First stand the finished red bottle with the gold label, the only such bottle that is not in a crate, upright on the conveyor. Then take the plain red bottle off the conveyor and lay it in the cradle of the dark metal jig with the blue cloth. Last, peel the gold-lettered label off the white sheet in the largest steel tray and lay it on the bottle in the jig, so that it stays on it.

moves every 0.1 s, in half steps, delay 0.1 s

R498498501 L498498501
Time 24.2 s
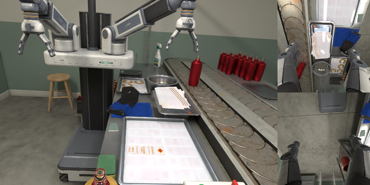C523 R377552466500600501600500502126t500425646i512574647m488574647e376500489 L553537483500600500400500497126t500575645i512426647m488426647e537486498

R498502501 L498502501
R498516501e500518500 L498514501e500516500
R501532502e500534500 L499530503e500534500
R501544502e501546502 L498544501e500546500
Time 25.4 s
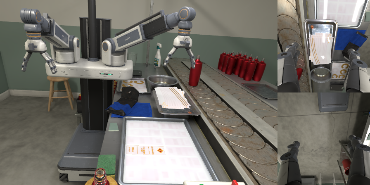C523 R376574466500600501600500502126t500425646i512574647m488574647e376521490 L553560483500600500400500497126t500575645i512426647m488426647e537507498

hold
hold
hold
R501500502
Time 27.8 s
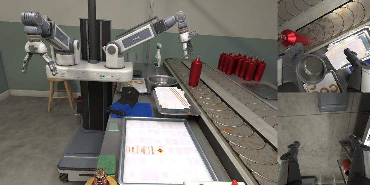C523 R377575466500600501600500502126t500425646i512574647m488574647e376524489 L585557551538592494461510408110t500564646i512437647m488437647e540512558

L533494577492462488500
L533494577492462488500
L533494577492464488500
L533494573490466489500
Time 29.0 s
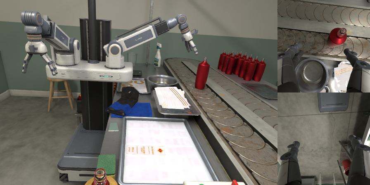C523 R377575466500600501600500502126t500425646i512574647m488574647e376524489 L599555580551586505510500400110t500564646i512437647m488437647e545514575

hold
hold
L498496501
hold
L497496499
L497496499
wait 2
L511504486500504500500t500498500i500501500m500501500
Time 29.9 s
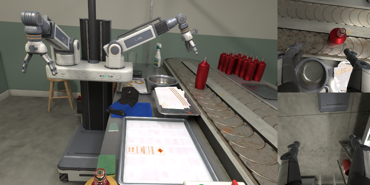C523 R377575466500600501600500502126t500425646i512574647m488574647e376524489 L598555580551586505510500400110t500564646i512437647m488437647e545514575

L521510467500508500500t500493501i500505501m500505501
L532518452500510500500t500497500i500503500m500503500
L537526449500510500500t500494501i500504501m500504501
L542540456500508500500t500500499i500502500m500502500
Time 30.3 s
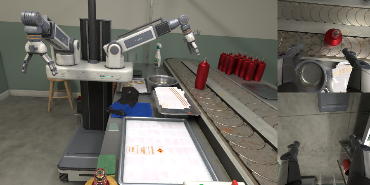C523 R377575466500600501600500502126t500425646i512574647m488574647e376524489 L604558572551586502504500400102t500560646i512440647m488440647e551517570

L543548466499506498500t500496501i500505501m500505501
L540550482499504498500t500483501i500515501m500515501
L532548492t500498499i500503499m500503499
L526542498t500502499i500499499m500499499
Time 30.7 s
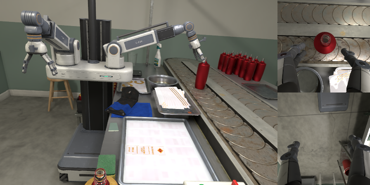C523 R377575466500600501600500502126t500425646i512574647m488574647e376524489 L613569566551586500500500400082t500549647i512450648m488450648e558525567

L520534499t500497499i500503499m500503499
L516526501t500502499i500498499m500498499
L512520501
L507512501i500496500m500496500
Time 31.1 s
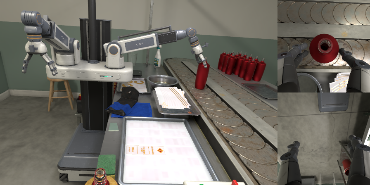C523 R377575466500600501600500502126t500425646i512574647m488574647e376524489 L617576566552586500500500400086t500552646i512449647m488449647e562530567

hold
hold
Lt500494500i500505500m500505500
L498496501t500485500i500512500m500512500
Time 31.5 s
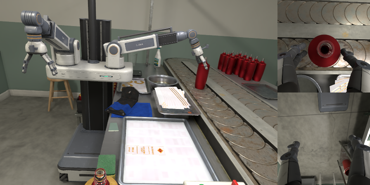C523 R377575466500600501600500502126t500425646i512574647m488574647e376524489 L618577566552586500500500400091t500554645i512446647m488446647e562531567

Lt500487500i500512500m500512500
Lt500501500i500512500m500512500
Lt500502500i500503500m500503500
Lt500485499i500511499m500511499
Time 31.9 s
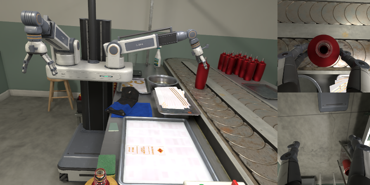C523 R377575466500600501600500502126t500425646i512574647m488574647e376524489 L618577566552586500500500400075t500549645i512457647m488457647e562531567

Lt500469496i500518498m500518498
Lt500467494i500522497m500522497
Lt500464492i500527495m500527495
Li500528495m500528495
L498494501
L498484501
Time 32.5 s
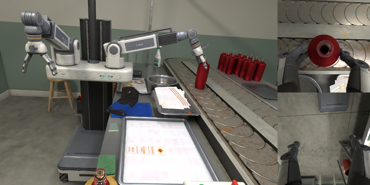C523 R377575466500600501600500502126t500425646i512574647m488574647e376524489 L618577566552586500500500400071t500545645i512457647m488457647e562531567

L497470499
L493450495
L491436491
L491440491
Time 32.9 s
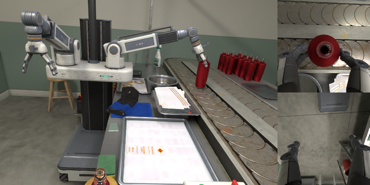C523 R377575466500600501600500502126t500425646i512574647m488574647e376524489 L617571565552586500500500400071t500545645i512457647m488457647e562524566

L492452493
L494472497
hold
hold
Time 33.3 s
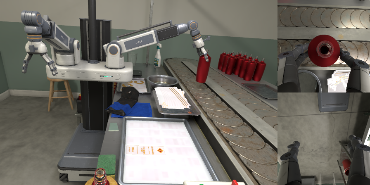C523 R377575466500600501600500502126t500425646i512574647m488574647e376524489 L616563564552586500500500400071t500545645i512457647m488457647e561519565

hold
hold
E492497
E468490
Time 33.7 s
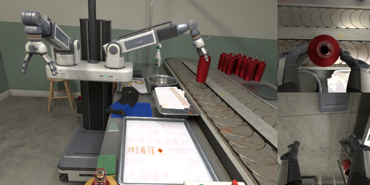C523 R377575466500600501600500502126t500425646i512574647m488574647e376524489 L616563564552586500500500400071t500545645i512457647m488457647e561519565

E435480
E405471
E390466
E395468
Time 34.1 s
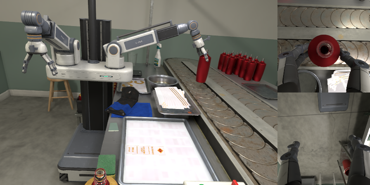C523 R377575466500600501600500502126t500425646i512574647m488574647e376524489 L616564564552586500500500400071t500545645i512457647m488457647e561520565

E420475
hold
hold
hold
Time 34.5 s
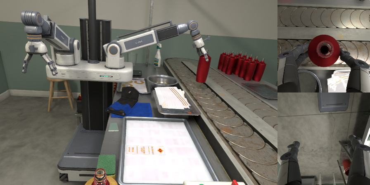C523 R377575466500600501600500502126t500425646i512574647m488574647e376524489 L616564564552586500500500400071t500545645i512457647m488457647e561520565

hold
hold
hold
hold
L485492481501504498500
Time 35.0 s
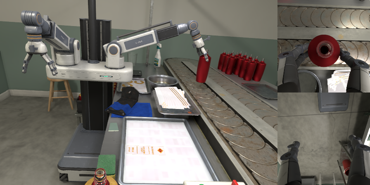C523 R377575466500600501600500502126t500425646i512574647m488574647e376524489 L616564564552586500500500400071t500545645i512457647m488457647e561520565

L471490456502510496500
L456488429503514495500
L447486416504514493500
L443486407504516493500
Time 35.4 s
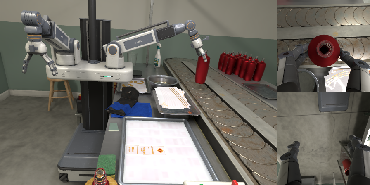C523 R377575466500600501600500502126t500425646i512574647m488574647e376524489 L608562551554584497492502400071t500545645i512457647m488457647e552520556

L441486406504518493500
L440486403504518493500
L440486403504518493500
L440486403503518495500
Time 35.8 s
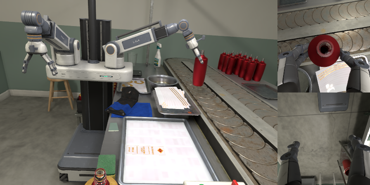C523 R377575466500600501600500502126t500425646i512574647m488574647e376524489 L596560530558581493479506402071t500545645i512457647m488457647e539521542

L441488406503518495500
L439490405504520493500
L439490405504520493500
L436490406502518492500
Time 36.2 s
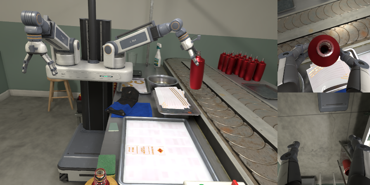C523 R377575466500600501600500502126t500425646i512574647m488574647e376524489 L584559510560579487466511406071t500545645i512457647m488457647e527521529

L435490408502518492500
L434492409502520492500
L434494409502520492500
L432498410502520492500
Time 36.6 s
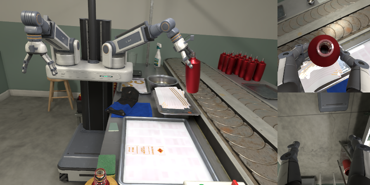C523 R377575466500600501600500502126t500425646i512574647m488574647e376524489 L570559490563575480455515412071t500545645i512457647m488457647e515523517

L430498409502520492500
L429498411501520489500
L428498413501520489500
L427502415500520491500
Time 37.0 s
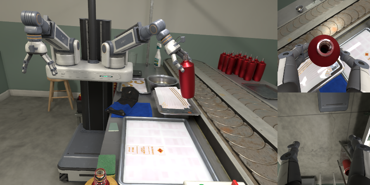C523 R377575466500600501600500502126t500425646i512574647m488574647e376524489 L556559470565571472444520420071t500545645i512457647m488457647e503525506

L424504416498520490500
L423506419499520488500
L421506423499522488500
L419508426498522487500
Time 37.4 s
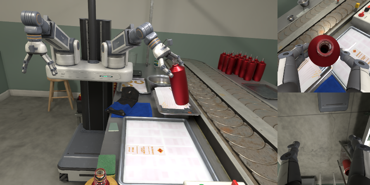C523 R377575466500600501600500502126t500425646i512574647m488574647e376524489 L540561452565566463434524429071t500545645i512457647m488457647e491529497

L418512428498522487500
L416512427498522487500
L416512427498522487500
L415514429496522487500
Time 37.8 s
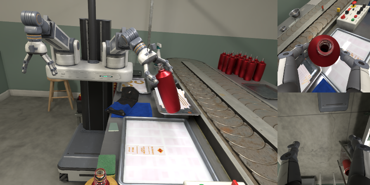C523 R377575466500600501600500502126t500425646i512574647m488574647e376524489 L522564436564560452427530439071t500545645i512457647m488457647e478534489

L416516432496524487500
L415516433496524487500
L415516433496524487500
L413518434496524487500
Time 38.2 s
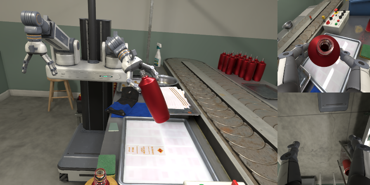C523 R377575466500600501600500502126t500425646i512574647m488574647e376524489 L504569421561552440420536451071t500545645i512457647m488457646e466541482

L414522435494524486500
L414522435494524486500
R499498502 L414522435494524486500
L416524436495524484500
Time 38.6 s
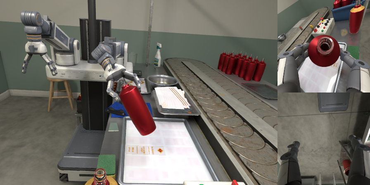C523 R377576466500600501600500502126t500425646i512574647m488574647e376524489 L488573408555545430417542462071t500545645i512458647m488458646e457547477

L416526436495524484500
L416528436492526485500
L419528435492526485500
L421528434493524483500
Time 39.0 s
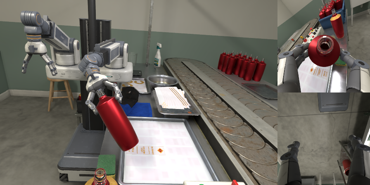C523 R376576466500600501600500502126t500425646i512574647m488574647e376524489 L468581391545535418417551477071t500545645i512458647m488458646e445559466

L423528431493524483500
L424532429493524483500
L428532426493524483500
L431532425493524483500
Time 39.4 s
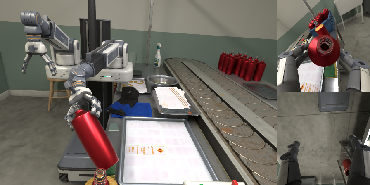C523 R376576466500600501600500502126t500425646i512574647m488574647e376524489 L452588375534527410421560488071t500545645i512458647m488458646e437569455

L436532424493524483500
L441532418494524481500
L446530413492524480500
L450530413492522480500
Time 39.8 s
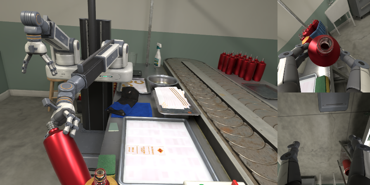C523 R376576466500600501600500502126t500425646i512574647m488574647e376524489 L438596357520520404428569499071t500545645i512458647m488458646e432579440

L458530417494520481500
L478528430495516484500
L504524448497512489500
L530522473497506494500
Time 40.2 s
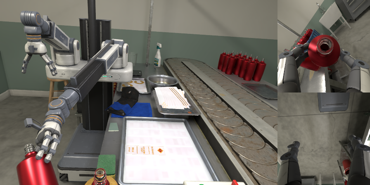C523 R376576466500600501600500502126t500425646i512574647m488574647e376524489 L432603341510516402436577506071t500545645i512458647m488458646e431588425

L544520489497502496500
L542516497
L538510497
L521504499
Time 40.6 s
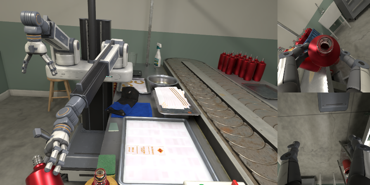C523 R376576466500600501600500502126t500425646i512574647m488574647e376524489 L440608339509515402437577506071t500546645i512458647m488458646e439593423

L510496503496500498500
hold
hold
L504488500496498498500
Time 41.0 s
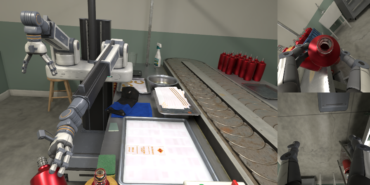C523 R376576466500600501600500502126t500425646i512574647m488574647e376524489 L442608339509514401437578506071t500545645i512458647m488458646e440593424

L509482500
L511482501498496499500
L510488503
L508492502
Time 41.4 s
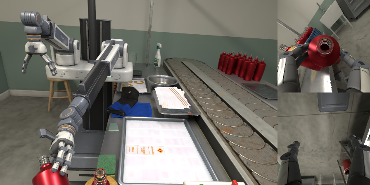C523 R376576466500600501600500502126t500425646i512574647m488574647e376524489 L444607339511514402437578504071t500546645i512458647m488458646e441592423

L508494502499498497500
L508496502
L507496504
L507498504
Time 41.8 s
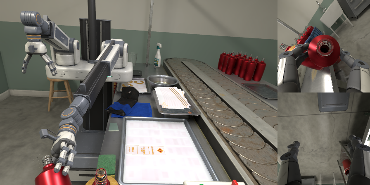C523 R376576466500600501600500502126t500425646i512574647m488574647e376524489 L445607339512515402437578504070t500546645i512458647m488458646e442592423

L507498504499498497500
L508498502499496497500
L508496502
L505496503
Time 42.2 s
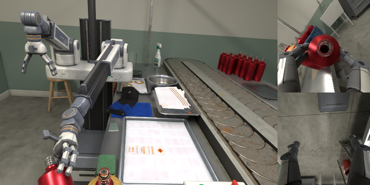C523 R376576466500600501600500502126t500425646i512574647m488574647e376524489 L447608339513515402438578504070t500546645i512458647m488458646e443593423

hold
hold
hold
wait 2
L500492504
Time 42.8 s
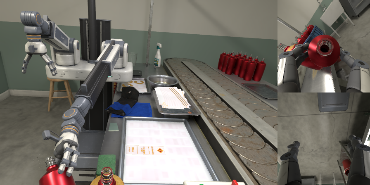C523 R376576466500600501600500502126t500425646i512574647m488574647e376524489 L447608339513515402438578504070t500546645i512458647m488458646e443593423

hold
hold
hold
L511490501499498497500
L521488499499496497500
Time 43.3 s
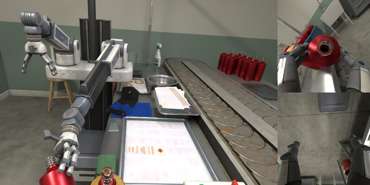C523 R376576466500600501600500502126t500425646i512574647m488574647e376524489 L447608340513515402438578504070t500546645i512458647m488458646e443592424

L528488499499494497500
L527490500499492497500
L526490502497490496500
L524492506497488496500
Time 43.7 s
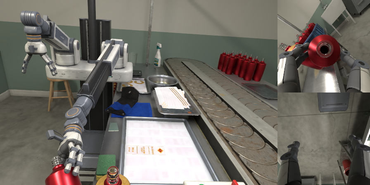C523 R376576466500600501600500502126t500425646i512574647m488574647e376524489 L453607339517516403438578502070t500546645i512458647m488458647e446591423

L526492507499486497500
L523494508498486499500
L523494508496488498500
L520494508497488496500
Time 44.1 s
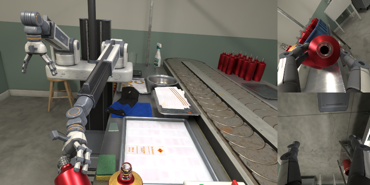C523 R376576466500600501600500502126t500425646i512574647m488574647e376524489 L458607340525516405438578497070t500546645i512458647m488458647e446591423

hold
L503492504
hold
hold
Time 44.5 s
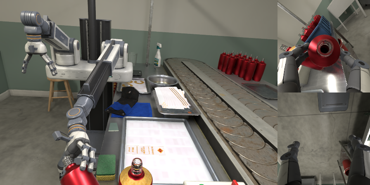C523 R376576466500600501600500502126t500425646i512574647m488574647e376524489 L460607341529516406439579494070t500546645i512458647m488458647e446591423

hold
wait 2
L512494502499498497500
L526494502502496496500
L532494503502494496500
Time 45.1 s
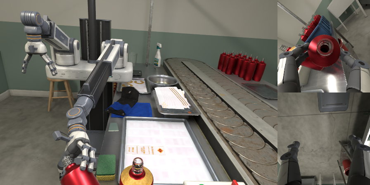C523 R376576466500600501600500502126t500425646i512574647m488574647e376524489 L462607341530516406439579494070t500546645i512458647m488458647e447591422

L530492507500492496500
L529492509500488496500
L530494511499486497500
L528494512499486497500
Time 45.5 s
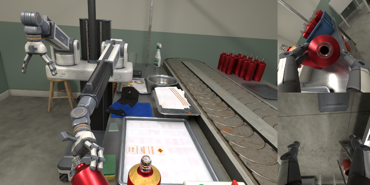C523 R376576466500600501600500502126t500425646i512574647m488574647e376524489 L468607342536518408441580492070t500546645i512458647m488458647e449590422

L527494514499484497500
L526494516499484497500
L526494516497484496500
L524494515497484496500
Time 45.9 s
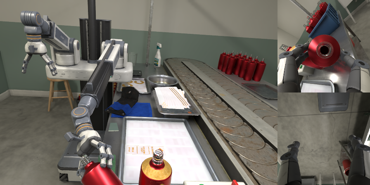C523 R376576466500600501600500502126t500425646i512574647m488574647e376524489 L473607344544518412442580487070t500546645i512458647m488458647e449590422

L520494513499486497500
L511494510
hold
hold
